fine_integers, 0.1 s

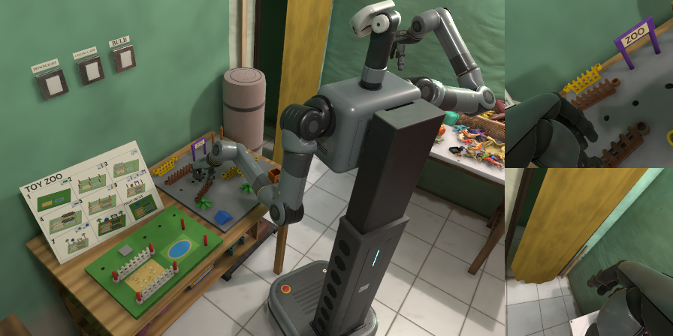R 360 -451 485, 0 -1 -100, 92 -39 0, 96, tips 17 -13 122, 29 106 123, 6 107 125, -18 107 121. L 440 393 92, 0 0 -100, -82 -58 0, 19, tips 17 -29 124, 25 -64 125, 6 -64 125, -13 -40 67. Base. Camera -659 782 1107, 67 -38 -64, -47 -88 3
35953,-45121,48508,26120,17357,-67,9600,1689,-1271,12194,2906,10597,12349,560,10700,12461,-1797,10679,12108,43973,39314,9213,-27902,14404,63,1923,1670,-2864,12393,2509,-6448,12492,560,-6426,12451,-1310,-4020,6671,0,0,0

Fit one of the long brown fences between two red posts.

35952,-45126,48504,26119,17356,-68,9600,1682,-1267,12195,2905,10593,12350,560,10697,12462,-1797,10676,12109,44011,39416,8071,-27850,14366,-25,1268,1669,-3256,12293,2509,-6202,12442,560,-6230,12451,-1312,-4019,6681,2,7,-2
